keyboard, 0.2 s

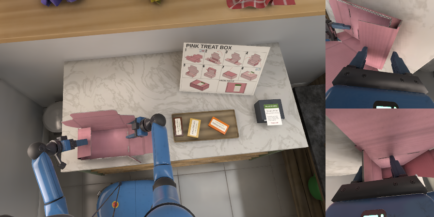R -187 1271 290, -72 70 -5, 7 0 -100, 55. L -420 1203 212, 49 83 29, -85 53 -8, 69. Base. Camera 1292, 0 95 31, 100 0 0

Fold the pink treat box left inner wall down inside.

R> x1 L> d4 f1 x20
